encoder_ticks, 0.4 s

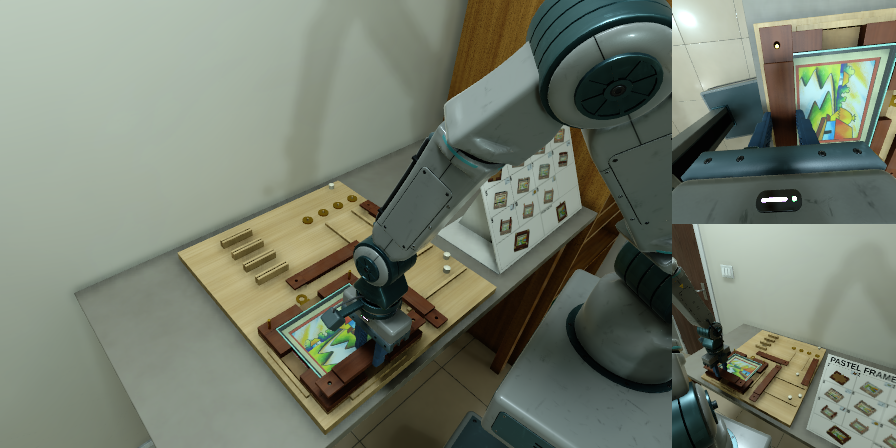R joints -56 37 -24 129 41 21 95, 373 222 87, 0 0 -100, 99 -13 0, 33. Torso joints 592. Base. Camera 140 612 731, 49 -60 -63, -75 -66 4
1413,2465,1779,3516,2519,2292,3126,33,592,0,0,2048

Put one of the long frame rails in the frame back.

1430,2482,1799,3513,2533,2275,3113,0,592,0,0,2048
